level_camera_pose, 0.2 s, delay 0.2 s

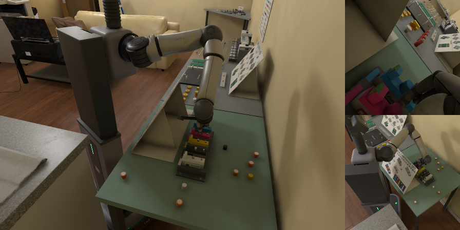R 135 564 718, 2 100 2, 28 -2 96, 4, tips 13 28 104, 13 52 105, 6 38 52, -8 36 46. Base. Camera 1465, 1 56 83, 100 -2 0
R534641429502600502528498596004t500500500i500500500m500500500r500500500 B500500500

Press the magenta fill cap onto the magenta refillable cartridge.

R534643429502600501528498596000t503519492i504480492
